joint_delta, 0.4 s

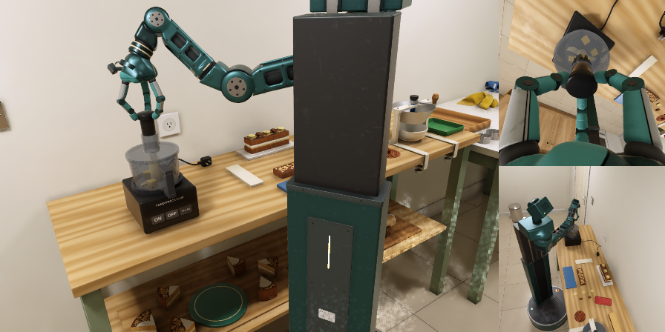R joints -113 70 67 25 -103 153, -192 526 322, 0 0 -100, 89 -46 0, 44, tips 0 -31 151, 26 15 151, -26 15 152. Torso joints 716. Base. Camera -975 -238 619, 79 45 -41, 47 -88 -5

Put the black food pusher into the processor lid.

R500452520498526488485t500518492i475488488m526487487
